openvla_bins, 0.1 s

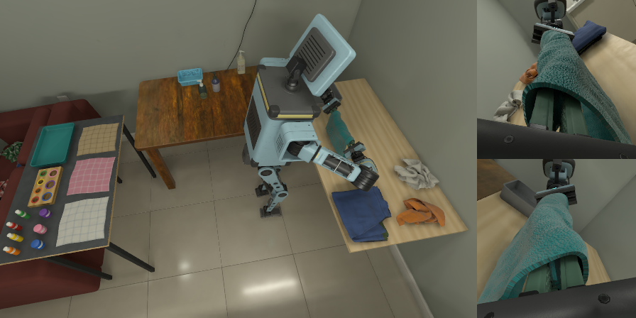R 674 -128 1541, -14 -81 57, 58 -53 -62, 9. L 644 -276 1645, 16 84 -52, -60 50 63, 8. Base. Camera 2207, -4 -55 -83

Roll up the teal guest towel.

123 132 132 123 122 132 12 123 132 133 130 120 132 14 128 128 128
